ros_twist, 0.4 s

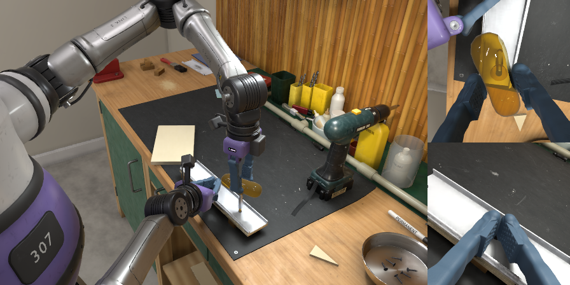R 381 352 906, 22 91 -36, 97 -23 1, 0. L 462 289 982, 3 -4 -100, 29 96 -3, 29. Camera 571 -353 1513, -22 81 -55, 97 26 0

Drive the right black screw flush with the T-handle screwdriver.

right_twist: {linear: {x: 0.000, y: 0.000, z: 0.000}, angular: {x: 0.00, y: 0.00, z: 0.00}}
right_gripper: {position: 0.000}
left_twist: {linear: {x: -0.011, y: 0.010, z: 0.018}, angular: {x: 0.01, y: 0.00, z: 0.01}}
left_gripper: {position: 0.000}
